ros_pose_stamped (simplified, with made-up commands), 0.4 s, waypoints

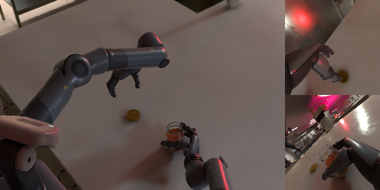R 627 182 55, -9 97 -22, 100 9 -2, 93, tips 17 -8 123, 28 99 126, 6 102 125, -18 102 121. L 607 438 138, 1 0 -100, 87 -49 0, 79, tips 17 1 124, 28 -94 125, 6 -94 124, -17 -94 121. Camera -39 -511 1153, 45 58 -68, 76 -65 -5
right_pose: {position: {x: 0.6273, y: 0.1821, z: 0.0554}, orientation: {x: -0.531, y: -0.574, z: -0.415, w: 0.465}}
right_gripper: {position: 0.0926}
right_thumb: {thumb_x: 0.0170, thumb_y: -0.0085, thumb_z: 0.1233}
right_index: {index_x: 0.0283, index_y: 0.0991, index_z: 0.1257}
right_middle: {middle_x: 0.0056, middle_y: 0.1021, middle_z: 0.1247}
right_ring: {ring_x: -0.0175, ring_y: 0.1020, ring_z: 0.1210}
left_pose: {position: {x: 0.6070, y: 0.4382, z: 0.1375}, orientation: {x: 0.865, y: 0.503, z: 0.002, w: 0.001}}
left_gripper: {position: 0.0786}
left_thumb: {thumb_x: 0.0169, thumb_y: 0.0008, thumb_z: 0.1236}
left_index: {index_x: 0.0279, index_y: -0.0941, index_z: 0.1249}
left_middle: {middle_x: 0.0056, middle_y: -0.0944, middle_z: 0.1244}
left_ring: {ring_x: -0.0168, ring_y: -0.0941, ring_z: 0.1207}

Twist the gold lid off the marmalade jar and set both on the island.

right_pose: {position: {x: 0.6282, y: 0.1779, z: 0.0569}, orientation: {x: -0.531, y: -0.574, z: -0.415, w: 0.465}}
right_gripper: {position: 0.0929}
right_thumb: {thumb_x: 0.0170, thumb_y: -0.0083, thumb_z: 0.1234}
right_index: {index_x: 0.0281, index_y: 0.1015, index_z: 0.1249}
right_middle: {middle_x: 0.0056, middle_y: 0.1022, middle_z: 0.1247}
right_ring: {ring_x: -0.0178, ring_y: 0.1013, ring_z: 0.1209}
left_gripper: {position: 0.0785}
left_thumb: {thumb_x: 0.0168, thumb_y: 0.0007, thumb_z: 0.1236}
left_index: {index_x: 0.0277, index_y: -0.0944, index_z: 0.1249}
left_middle: {middle_x: 0.0056, middle_y: -0.0941, middle_z: 0.1244}
left_ring: {ring_x: -0.0164, ring_y: -0.0937, ring_z: 0.1213}
